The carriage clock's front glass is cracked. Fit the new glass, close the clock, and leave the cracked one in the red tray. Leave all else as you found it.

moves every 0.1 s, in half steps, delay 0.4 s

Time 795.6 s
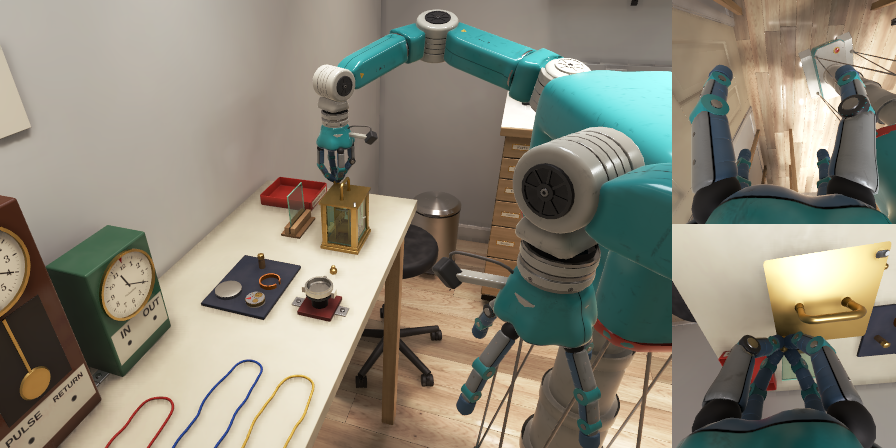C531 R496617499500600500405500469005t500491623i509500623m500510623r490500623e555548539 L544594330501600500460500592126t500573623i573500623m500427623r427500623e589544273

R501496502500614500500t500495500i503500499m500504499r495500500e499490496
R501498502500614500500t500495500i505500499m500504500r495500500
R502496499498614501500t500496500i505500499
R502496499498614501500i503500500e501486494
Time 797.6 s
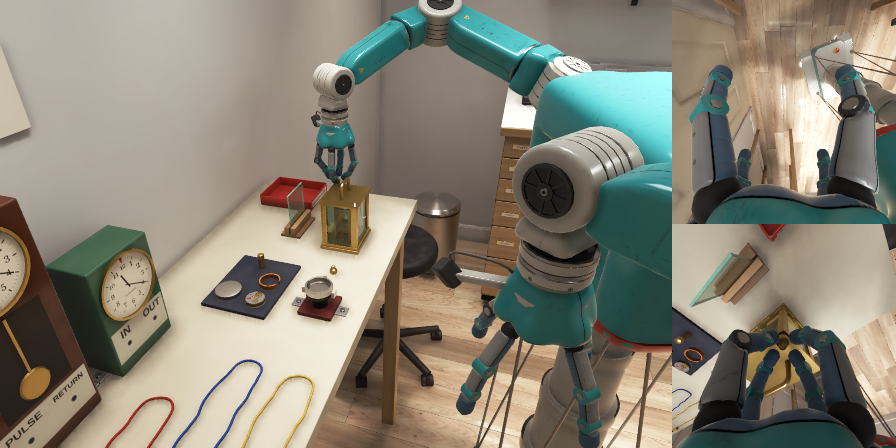C531 R497616499500600500597500476020t500484623i517500623m500517623r484500623e555537534 L544594330501600500460500592126t500573623i573500623m500427623r427500623e589544273

R502498499500614500500e498480484
R502498499498614501500
R503502500498606501500
R503510500500566500500
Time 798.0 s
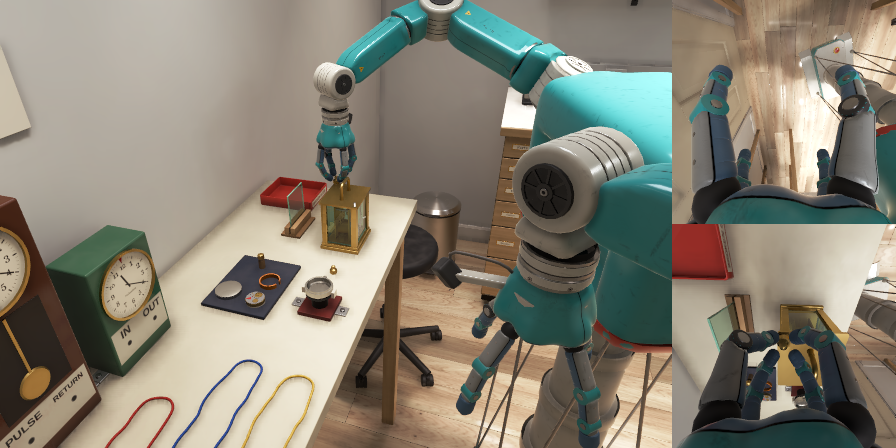C531 R497616499500600500536500407020t500484623i517500623m500517623r484500623e555534532 L544594330501600500460500592126t500573623i573500623m500427623r427500623e589544273

R500512500499524498500
R500508500
hold
hold
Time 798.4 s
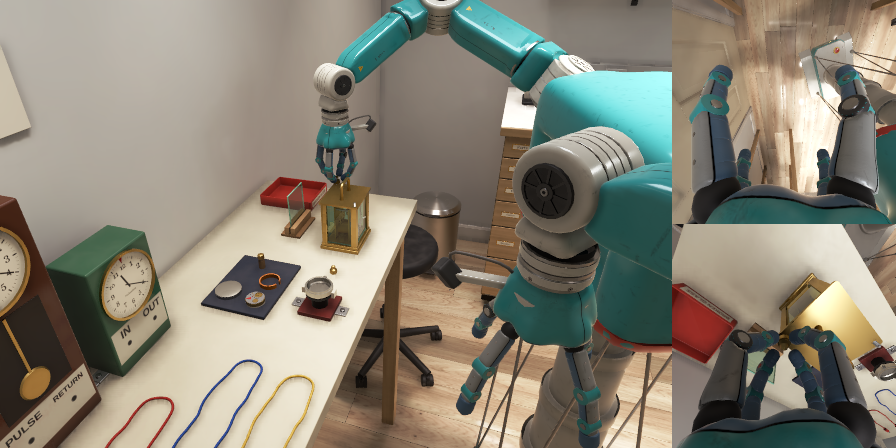C531 R497617499500600500455500411020t500484623i517500623m500517623r484500623e555530529 L544594330501600500460500592126t500573623i573500623m500427623r427500623e589544273

hold
R503498500501498502500t500504500i496500500m500496500r506500499
R501498502501496502500
R501496502500494500500t500504500i496500500m500495500
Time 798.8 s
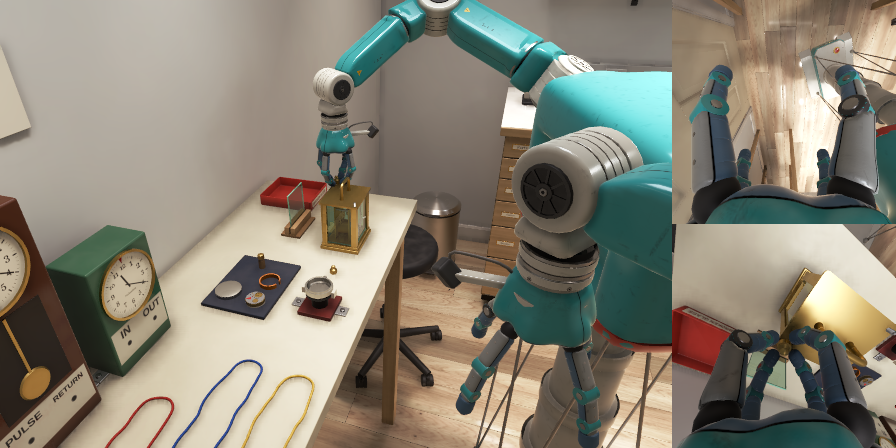C531 R496619499500600500445500416020t500484623i517500623m500517623r484500623e554531528 L544594331501600500460500592126t500573623i573500623m500427623r427500623e589544273

R503496500500484500500t500504500i495500500m500495500r499500500
R503498500500446500500t500502500i500500501m500500499r499500500
R503498500500406500500t500503498i494500497m500493496r508500496
R501498502500388500500t500506496i490500494m500487493r515500493
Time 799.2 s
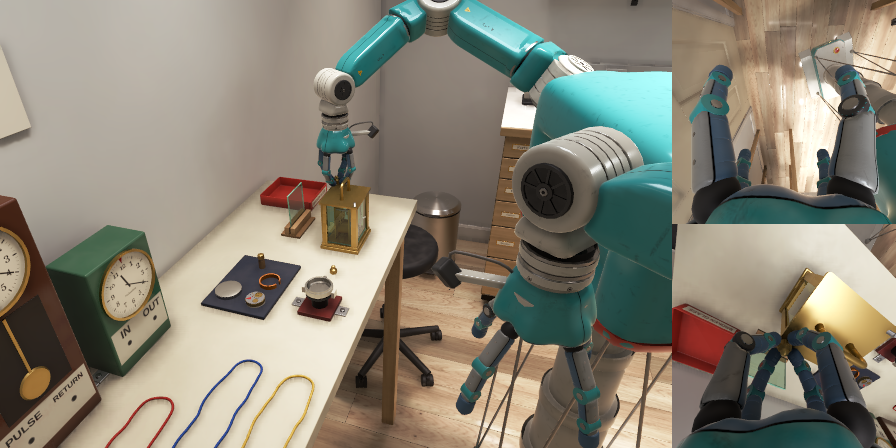C531 R496619499500600500447500415015t500487623i514500623m500515623r487500623e554531528 L544594330501600500460500592126t500573623i573500623m500427623r427500623e589544273

R502498499502386499500t500506496i489500493e498514507
R502496499501386502500t500506496m500487493r514500493
R503496500500384500500t500506497i491500495m500489494r512500494
R503496500500384500500
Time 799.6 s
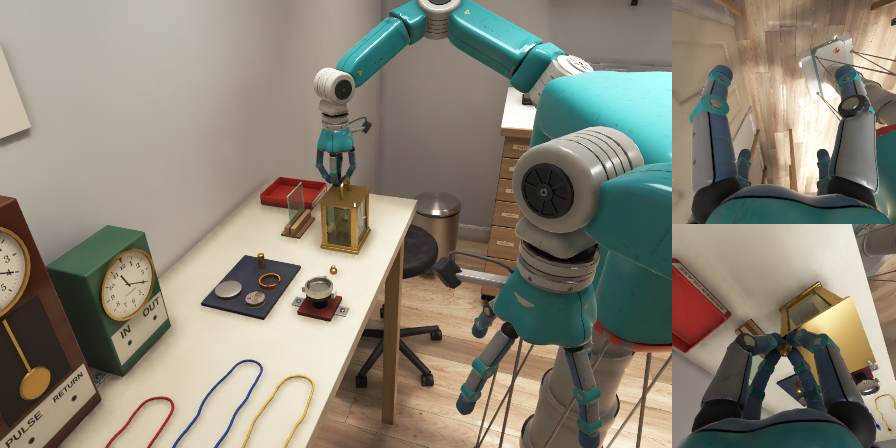C531 R497619499500600500483500401013t500488623i513500623m500514623r486500623e554533530 L544594330501600500460500592126t500573623i573500623m500427623r427500623e589544273

R503496500500384500500m500488494r513500493
R504496502501384502500t500508496i489500494m500487493r515500492e502506506
R504496502501384502500t500509495i487500493m500485492r516500491
R504496502503384500500t500510495r517500490
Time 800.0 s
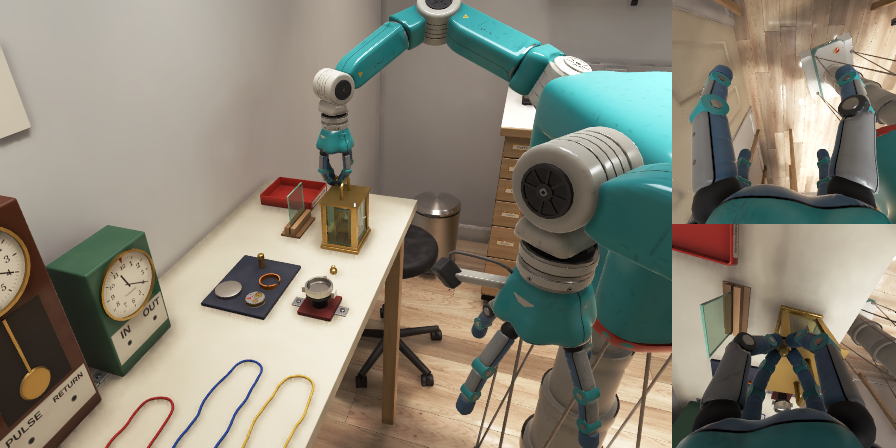C531 R496619499500600500564500423011t500488622i512500622m500513623r488500623e554536533 L544594330501600500460500592126t500573623i573500623m500427623r427500623e589544273

R504496502502384499500
R504496502500384500500
R504496502500384500500
R504496502502384499500e501508504
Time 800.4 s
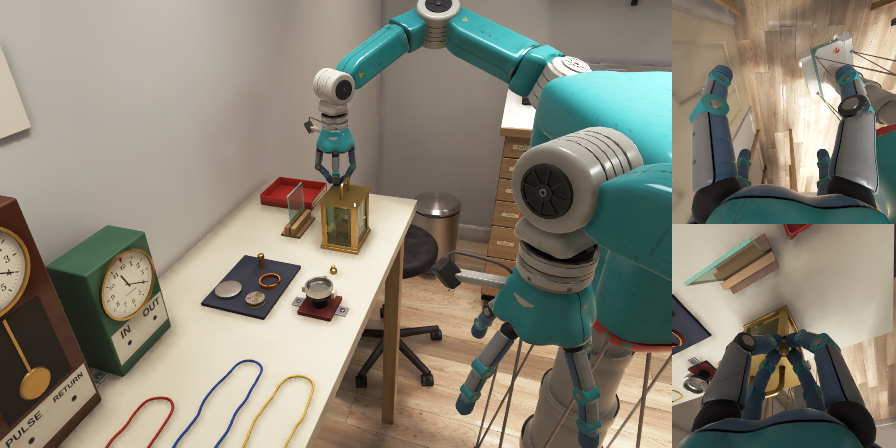C531 R496619499500600500600500510011t500488622i512500622m500512622r488500623e555539534 L544594330501600500460500592126t500573623i573500623m500427623r427500623e589544273

R502496503502384499500
R502496503500384500500
R502496503500384500500e504504505
R502496503501384502500
